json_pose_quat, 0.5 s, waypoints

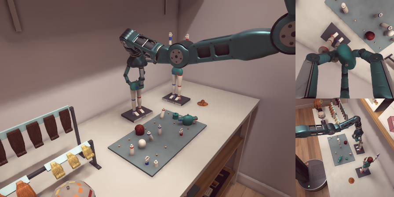R 690 3 212, 4 6 -100, -21 98 5, 40, tips 0 -27 152, 26 15 152, -24 14 151. Base. Camera -10 674 596, 61 -66 -44, -74 -67 -2
{"arm": {"position": [0.690, 0.003, 0.212], "rotation": [0.022, -0.105, 0.994, 0.028], "gripper": 0.040, "thumb": [0.000, -0.027, 0.152], "index": [0.026, 0.015, 0.152], "middle": [-0.024, 0.014, 0.151]}, "base": [0.000, 0.000, 0.000]}

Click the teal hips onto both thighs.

{"arm": {"position": [0.724, -0.017, 0.247], "rotation": [0.057, -0.200, 0.978, 0.016], "gripper": 0.025, "thumb": [0.001, -0.018, 0.149], "index": [0.010, 0.004, 0.144], "middle": [-0.011, 0.014, 0.147]}}
